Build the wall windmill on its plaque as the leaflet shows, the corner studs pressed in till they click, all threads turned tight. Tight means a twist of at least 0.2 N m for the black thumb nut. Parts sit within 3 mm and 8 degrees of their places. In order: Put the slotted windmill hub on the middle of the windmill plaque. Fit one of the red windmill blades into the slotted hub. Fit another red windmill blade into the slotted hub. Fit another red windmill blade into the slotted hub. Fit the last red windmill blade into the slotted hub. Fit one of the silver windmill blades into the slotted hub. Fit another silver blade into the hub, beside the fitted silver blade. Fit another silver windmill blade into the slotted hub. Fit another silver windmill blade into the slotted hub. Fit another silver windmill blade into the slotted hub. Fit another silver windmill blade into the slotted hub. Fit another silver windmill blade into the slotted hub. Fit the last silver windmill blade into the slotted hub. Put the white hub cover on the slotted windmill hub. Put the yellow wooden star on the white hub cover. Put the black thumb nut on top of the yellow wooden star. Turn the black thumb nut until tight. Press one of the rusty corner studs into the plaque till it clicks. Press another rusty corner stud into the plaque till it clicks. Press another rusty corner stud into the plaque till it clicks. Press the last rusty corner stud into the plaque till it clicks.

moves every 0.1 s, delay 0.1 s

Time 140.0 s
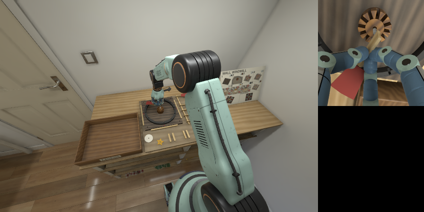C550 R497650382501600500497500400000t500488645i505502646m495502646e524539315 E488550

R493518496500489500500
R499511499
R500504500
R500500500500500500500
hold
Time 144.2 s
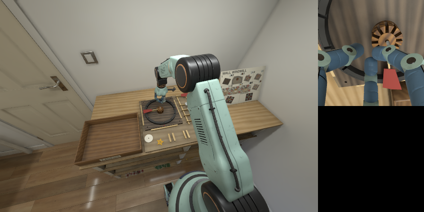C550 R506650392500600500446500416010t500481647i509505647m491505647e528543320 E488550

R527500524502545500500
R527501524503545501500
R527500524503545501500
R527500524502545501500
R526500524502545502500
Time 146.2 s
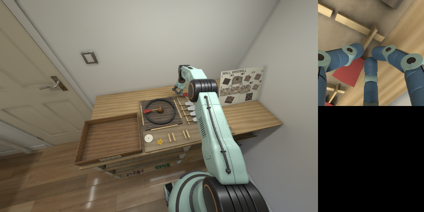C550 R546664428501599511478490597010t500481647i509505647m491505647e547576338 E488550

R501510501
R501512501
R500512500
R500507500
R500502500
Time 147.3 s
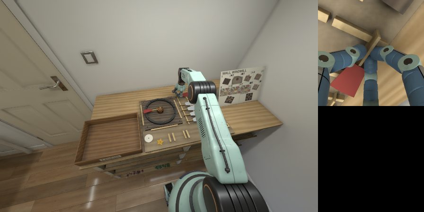C550 R547669428501599510478490597004t500485647i507503648m493503648e547580339 E488550

Rt500510495i486493491m515492490
Rt500519488i475486480m526485479
Rt500526483i468482470m533482469
R500498500t500524484i469483471m532482470
R500491500
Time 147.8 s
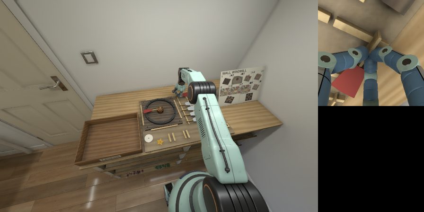C550 R547669428501599510478491597000t500488646i505502646m495502647e547580339 E488550

R500480499
R498464496500502500500
R494453491499507501500
R483461476499520501500
R472477461498532501500
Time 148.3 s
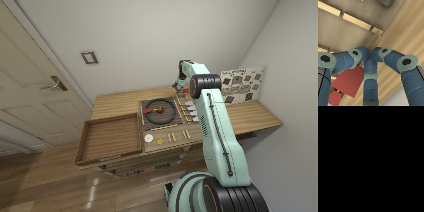C550 R543652423502600510493490599000t500488645i505502646m495502647e545563334 E488550

R464489452498539500500
R463496449498541500500
R463500449499542500500
R464500449499542500500
R464500449499542499500
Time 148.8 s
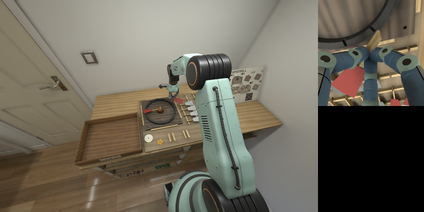C550 R525649398507600506557491582000t500488645i505502646m495502647e536544322 E488550

R464501450500541499500
R466507453500539499500
R470513458500535499500
R482517475500522499500
R492518489500510500500
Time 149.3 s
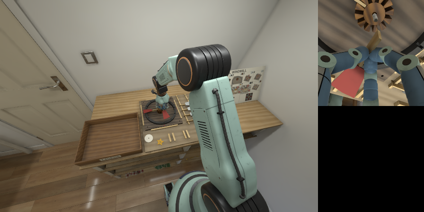C550 R508652374511599501596489526000t500488645i505502646m495502647e526534312 E488550

R499512498
R500504500
hold
hold
R499501500498502501500
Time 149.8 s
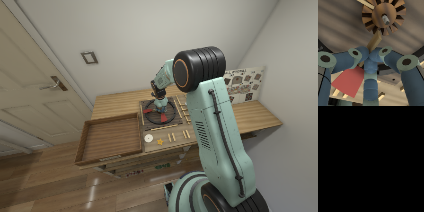C550 R507657372511599501597489522000t500488645i505502646m495502647e524535312 E488550

R497502500496504503500
R498503500497503503500
R499503500
R500504500
R500505500
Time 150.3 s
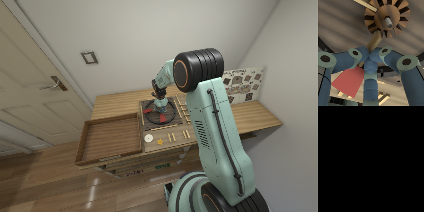C550 R506658372508600497598493518000t500488645i505502646m495502647e525537314 E488550

R501507500500498500500
R502508501500496500500
R502510501
R501511500500499500500
R500507500
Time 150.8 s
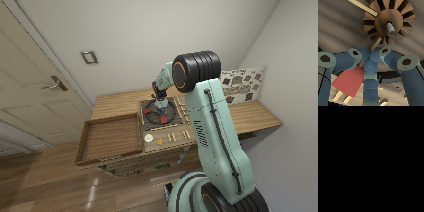C550 R507663372508600497597493522000t500488645i505502646m495502647e524540316 E488550

R500502500
hold
hold
Rt500491500i504503501m498502500
Rt500490499m496503500
Rt500491497
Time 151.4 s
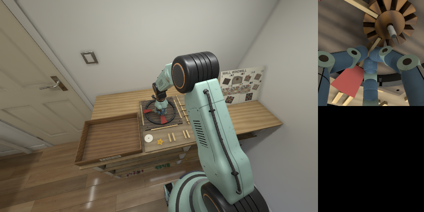C550 R507664372508600497597493522006t500483645i508503647m494503647e524540316 E488550

Rt500494500
Rt500500502
Rt500503502
Rt500504501
hold
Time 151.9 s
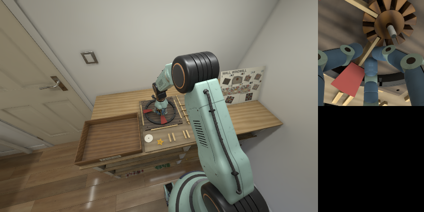C550 R507664372508600497597493522010t500481646i509505647m491505647e524540316 E488550

hold
hold
R500496500
R500491500
R500485500
R501480501500499500500t500500501
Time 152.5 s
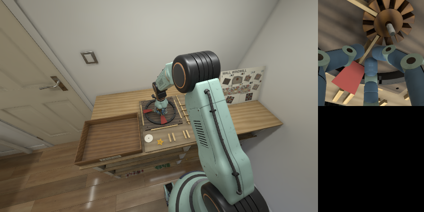C550 R507662372508600497597493522010t500482646i509505647m491505647e525539315 E488550

R506475504500496500500
R515474509500492500500t500499501
R529482518500484501500
R542492527500477501500
R548499531500474501500
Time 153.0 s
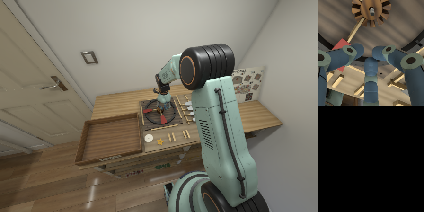C550 R516650378507600499592494539010t500481647i509505647m491505647e532534314 E488550

R550501531500473501500
R549500531501473500500
R548500530501473500500
R549500531501473500500
R549501531501473500500
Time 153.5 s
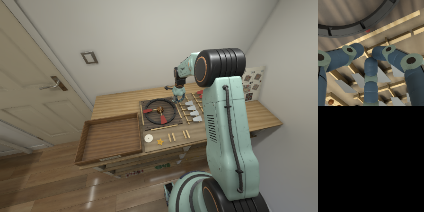C550 R543650395506600502561495579010t500481647i509505647m491505647e545541321 E488550

R548500530501473500500
R548500530501473499500
R549500530502472499500
R548501530502473499500
R548503530502473499500
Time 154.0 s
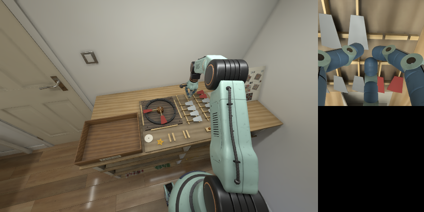C550 R567650409504600505520494598010t500481647i509505647m491505647e556551328 E488550

R546508529502474498500
R535521523502480498500
R522533515501487499500
R511531508
R503521503501498499500
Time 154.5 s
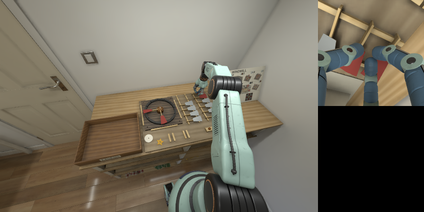C550 R588660423503600508479493598010t500481647i509505647m491505647e568576336 E488550

R500510500
hold
hold
hold
R499505500
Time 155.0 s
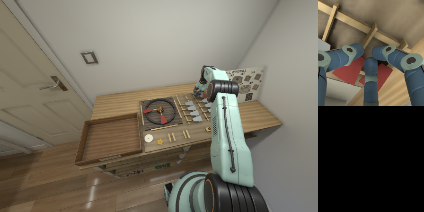C550 R589664423504600509478492597010t500481647i509505647m491505647e568577336 E488550

R499511499501500501500
R500513499
R501511499
R500507500
hold
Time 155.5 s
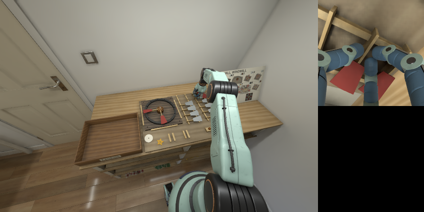C550 R588669423503599510478491597010t500481647i509505647m491505647e568578336 E488550

hold
hold
Rt500506500i495497500m504497500
R500500499499500500500
Rt500506500m505497500
R500500499t500502499m502499499
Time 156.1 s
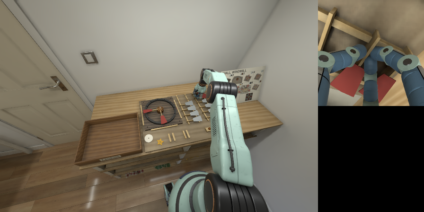C550 R588669423503600509478492597004t500485647i507504648m493503648e568579337 E488550

Rt500510495i486492490m514493491
R501501499t500519488i474485479m525486480
Rt500526484i468482470m532482471
R500498500m531483472
R500492500t500524485
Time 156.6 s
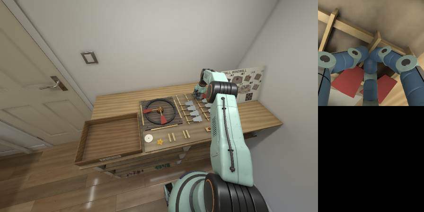C550 R589670422503600509478492597000t500488646i505502647m495502646e569579336 E488550

R499484500
R499469499
R495458497
R481460491
R466470484
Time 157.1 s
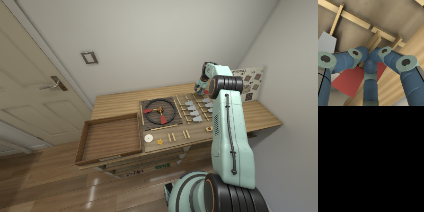C550 R585653421503600509478492597000t500488646i505502647m495502646e566566333 E488550

R455483478
R451495475
R450500475
R450500476
R449500475
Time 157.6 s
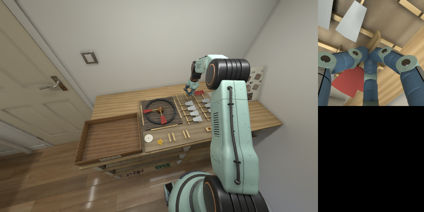C550 R561649409503599509478491597000t500488646i505502646m495502646e555549327 E488550

R449499475
R448499475
R448500475
R450501475
R450501476
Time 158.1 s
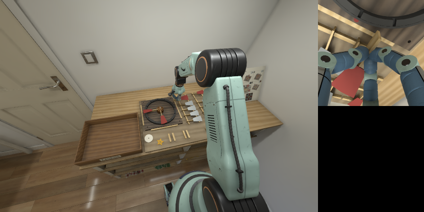C550 R533649396503599510478491597000t500488646i505502646m495502646e542538319 E488550

R455508478
R461515481
R477519489
R492517496
R499510500
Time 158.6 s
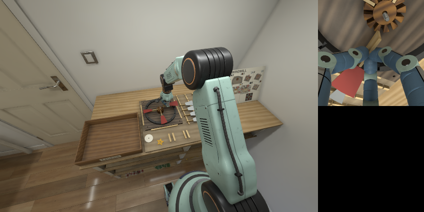C550 R515655387503600509478492597000t500488646i505502646m495502646e531537316 E488550

hold
hold
hold
R500500499499502499500
R500501497499504499500
R500502498499503499500
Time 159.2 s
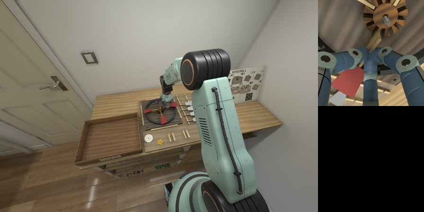C550 R514657386503600509479492598000t500488646i505502646m495502646e530538317 E488550

R500503499
R500505500
R500506500
R500507501500498500500
R500508502500496500500
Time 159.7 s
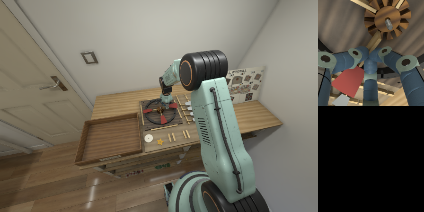C550 R514659386504600508482493598000t500488646i505502646m495502646e530540318 E488550

R500510502500497500500
R500511501
hold
R500502500
hold
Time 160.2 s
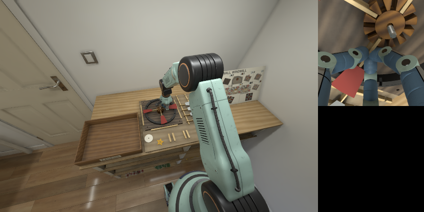C550 R514663386504600508478493597000t500488646i505502646m495502646e529542320 E488550

hold
Rt500506495i484491488m514492489
Rt500488499i504503500m497503500
Rt500491498
Rt500489499
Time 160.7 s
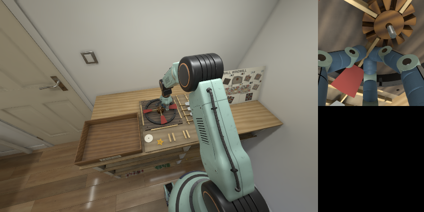C550 R514664387504600508478493597005t500483644i506503646m493503646e529542320 E488550

Rt500497501
Rt500502502
Rt500505502
Rt500504501
hold
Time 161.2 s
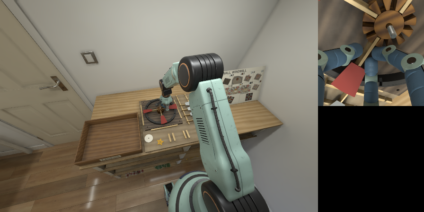C550 R514664386504600508478493597010t500480646i508505646m492505646e529542320 E488550

Rt500501500
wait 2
R500496500
R500491500
R500484500
R501479501
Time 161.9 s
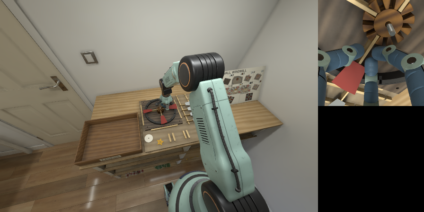C550 R514662386504600508478493597009t500482646i509505646m492505646e530541319 E488550

R506475504
R515474511501499500500
R529483520503500500500
R542493529504500500500
R547500533504500499500
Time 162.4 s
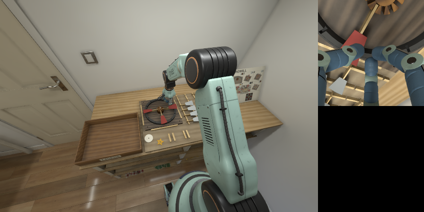C550 R524650393504599511478490597009t500482646i509505646m492505646e537538318 E488550

R548500534504500499500t500499500
R547500533504500499500
R547500533505500499500
R547500533505500500500
R548500533505500500500
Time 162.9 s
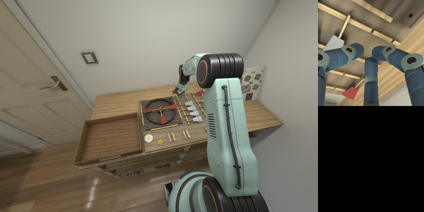C550 R550650411505598518478484596010t500481646i509505646m492505646e549546325 E488550

R548501533505500499500
R548501533505500499500
R548502534504500499500
R545506532504500499500
R536521525504500499500
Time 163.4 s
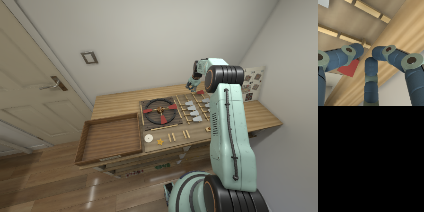C550 R574650428506597524477478595010t500481646i509505646m492505646e559559332 E488550

R525533518
R512531509502501500500
R503522503
R500510500
hold
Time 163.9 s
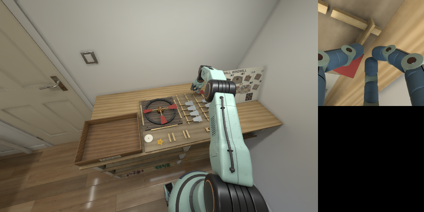C550 R585663436506596528478474594010t500481646i509505646m492505646e566577337 E488550

hold
R500506500
R500511500501500499500
R500513500
R500511500
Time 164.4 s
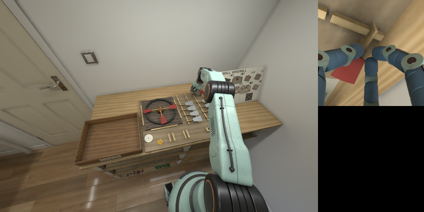C550 R586666436507596528478474594010t500481646i509505646m492505646e566578337 E488550

R500507500
hold
hold
R500500499t500504500i496497500m503498500
hold
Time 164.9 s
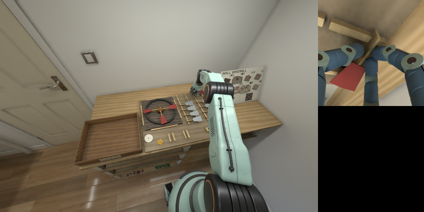C550 R586669436507595529478473594010t500481646i509505646m492505646e566580337 E488550

R501500499499500501500t500504500i496497500m504498500
Rt500504501i496498500m504498500
Rt500504500
Rt500504498i492496495m507496496
Rt500513492i480489485m519489486
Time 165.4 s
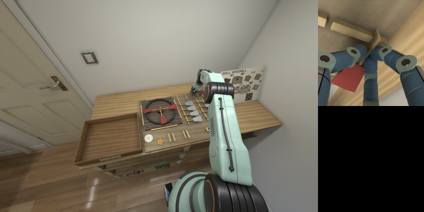C550 R586669435506596528478474594003t500486647i507503649m494504648e566580337 E488550

R500500500t500521486i470483473m529484474
R500492500t500524485i468483470m531483471
R499480499500499500500i468483471
R497463498500498500500
R491453496499495499500
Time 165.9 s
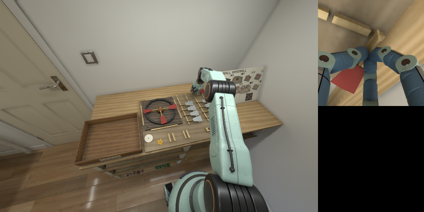C550 R585663435506596528477474594000t500488645i505502646m495502646e566577337 E488550

R474461488497486499500
R457477479495478499500
R448489475495473499500
R445496473496471499500
R445499472496470500500
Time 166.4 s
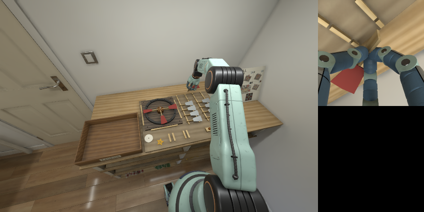C550 R566649426499597523445480581000t500488645i505502646m495502646e559558331 E488550

R444500473497470501500
R444501473498470501500
R446500473498470501500
R445500473499470502500
R445500474500471503500
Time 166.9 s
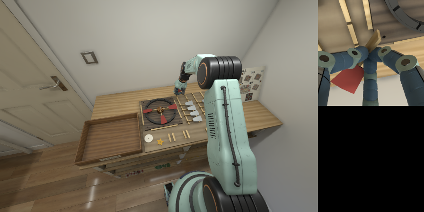C550 R535649411487598515410482539000t500488645i505502646m495502646e547546325 E488550

R444500473500470504500
R445501473501470504500
R450507475502473504500
R456512479502476503500
R472517487501485502500
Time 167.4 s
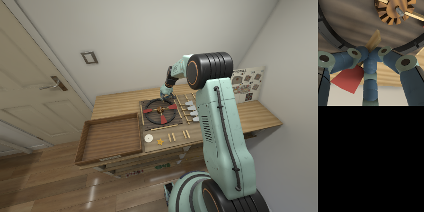C550 R505651396475597507404476487000t500488645i505502646m495502646e536542321 E488550

R488518495500494502500
R498512499500498501500
hold
hold
hold
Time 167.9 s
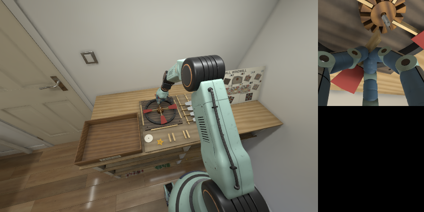C550 R500657394473596505406475477000t500488645i505502646m495502646e533545322 E488550

R501501500502503493500
R501502500503505487500
R499502500503503490500
R499502500
R501504500
